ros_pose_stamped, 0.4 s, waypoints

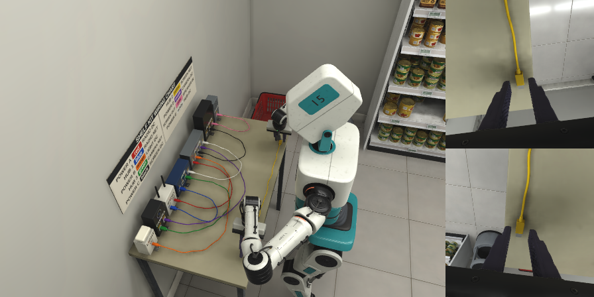R 291 -386 37, 0 -36 -93, 100 -1 0, 32. L 288 333 38, -1 37 -93, -100 -2 0, 32. Base. Camera 82 1013 1431, 26 -64 -72, -95 -31 -6
right_pose: {position: {x: 0.2913, y: -0.3857, z: 0.0373}, orientation: {x: 0.699, y: 0.691, z: -0.130, w: 0.130}}
right_gripper: {position: 0.0322}
left_pose: {position: {x: 0.2882, y: 0.3334, z: 0.0381}, orientation: {x: -0.701, y: 0.688, z: 0.134, w: 0.129}}
left_gripper: {position: 0.0323}
base: {forward: 0.0000, left: 0.0000, turn_left: 0.000}

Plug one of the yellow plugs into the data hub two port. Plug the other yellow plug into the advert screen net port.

right_pose: {position: {x: 0.2913, y: -0.3854, z: 0.0158}, orientation: {x: 0.699, y: 0.691, z: -0.129, w: 0.131}}
left_pose: {position: {x: 0.2878, y: 0.3332, z: 0.0169}, orientation: {x: -0.702, y: 0.687, z: 0.133, w: 0.129}}
base: {forward: 0.0001, left: 0.0000, turn_left: 0.000}
